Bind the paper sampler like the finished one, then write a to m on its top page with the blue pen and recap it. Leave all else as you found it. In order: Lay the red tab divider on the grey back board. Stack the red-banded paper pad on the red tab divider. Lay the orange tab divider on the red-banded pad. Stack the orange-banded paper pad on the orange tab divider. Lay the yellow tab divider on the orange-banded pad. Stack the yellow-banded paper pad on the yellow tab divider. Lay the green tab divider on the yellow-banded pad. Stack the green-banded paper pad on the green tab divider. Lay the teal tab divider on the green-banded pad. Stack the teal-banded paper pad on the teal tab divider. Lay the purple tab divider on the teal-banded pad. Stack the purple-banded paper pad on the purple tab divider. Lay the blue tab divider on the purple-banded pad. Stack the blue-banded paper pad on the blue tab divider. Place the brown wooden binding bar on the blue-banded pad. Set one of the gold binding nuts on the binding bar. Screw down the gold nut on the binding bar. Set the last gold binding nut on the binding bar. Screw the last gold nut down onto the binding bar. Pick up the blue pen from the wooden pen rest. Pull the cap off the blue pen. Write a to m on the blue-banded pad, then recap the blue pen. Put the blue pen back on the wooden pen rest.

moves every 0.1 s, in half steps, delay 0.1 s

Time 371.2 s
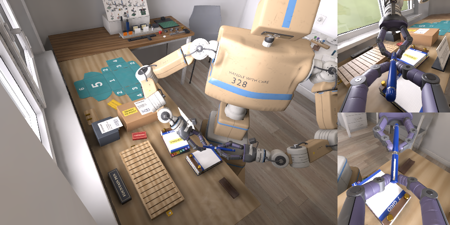C546 R556693382580549466468489406006t500489645i500512646e485656459 L573689376407520530532511594005t500511645i500489646e690667379

L515492496
L517492495
L517494495
L512494499
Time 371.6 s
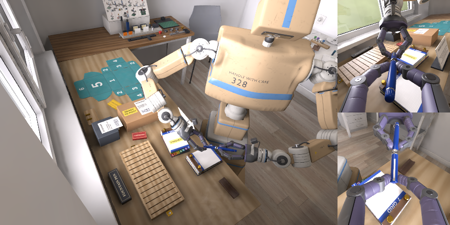C546 R556694382580549466467489406006t500489645i500512646e485656459 L575689375407520529532511594005t500510645i500489646e692666378

L508494500
L508496500
L508496500
L508496500
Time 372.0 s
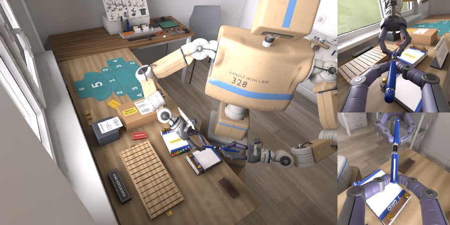C546 R555693382580549466467489406006t500489645i500512646e485656459 L577688375407520530532511594005t500510645i500489646e693666378

hold
hold
hold
L516492498
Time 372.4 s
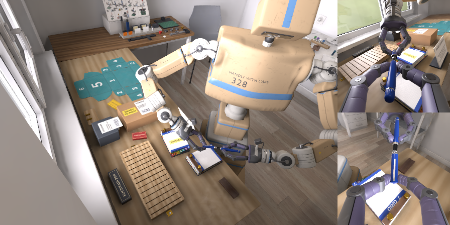C546 R555693382580549466467489406006t500489645i500512646e485656459 L578688374407520530532511594005t500510645i500489646e694666378

L529488494
L535488492
L533492491499500498500
L513508496500496485500
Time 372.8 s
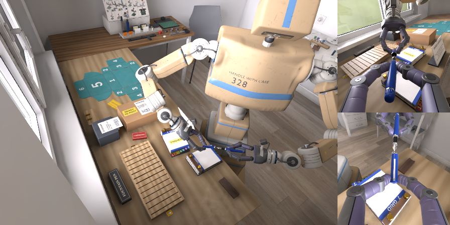C546 R555693382580549466468489406006t500489645i500512646e485656459 L583686373407520529532511594005t500510645i500489646e698664378

L490528501500492471500
L477542506500488456500
L472550510500484446500
L473550514495480445500
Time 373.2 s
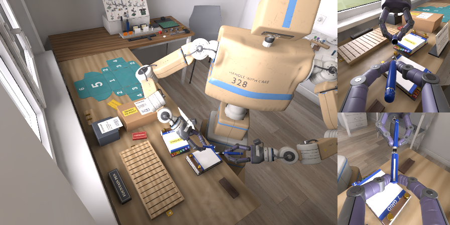C546 R555693382580549466467489406006t500489645i500512646e485656459 L581694373413543523527503596005t500510645i500489646e696662376

L477548515492478450500
L488540510493484467500
L497532505496492485500e472494497
L501518504498498494500
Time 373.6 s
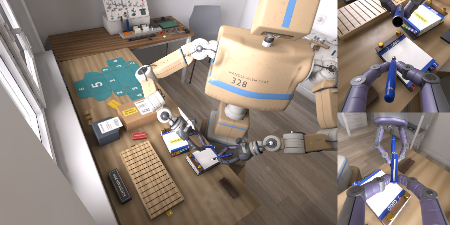C546 R555693382580549466467489406006t500489645i500512646e485656459 L577705375428568511515500599005t500510645i500489646e683659372

L502504501
L502498501
L502498501500500500500
hold
L501506504498496501500
L501514504496494501500
